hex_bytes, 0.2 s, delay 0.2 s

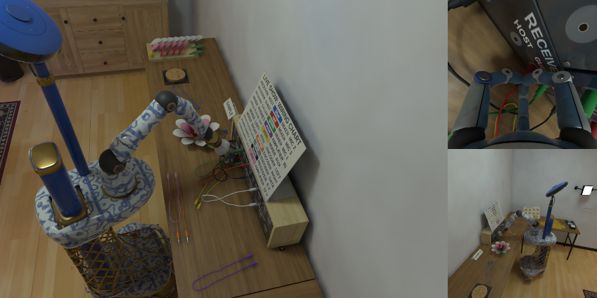R 125 1384 1211, 60 79 11, 54 -30 -79, 0, tips 0 -8 134, 6 4 130, -7 7 134. Base. Camera 1430, 4 74 67, 100 -5 0

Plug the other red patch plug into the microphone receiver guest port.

7E67F27D9800800800B448006198E799A8F38E761A91990D8047FF7FF
